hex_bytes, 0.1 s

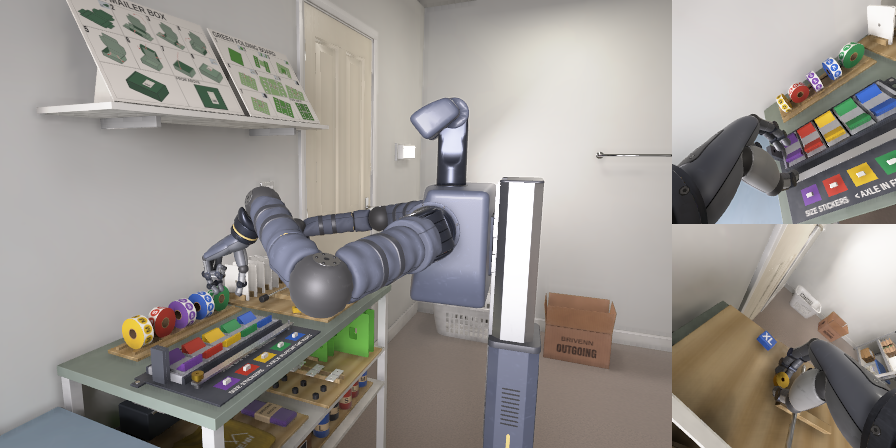R -111 468 1698, 0 100 0, 45 0 89, 16, tips 15 33 124, 25 64 125, 6 64 125, -10 40 60, -21 40 55. L -240 299 961, -1 100 0, 92 0 -38, 38, tips 15 -20 124, 24 -73 125, 6 -73 125, -10 -40 66, -22 -39 59. Base. Camera 492, 0 16 99, 100 0 0

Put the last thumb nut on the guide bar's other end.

7F97F77C58007FF7E4FC580080080080080080080080080080180D7ED800800800800800800800800800996800800800800800800800800800800800800800800800800800800
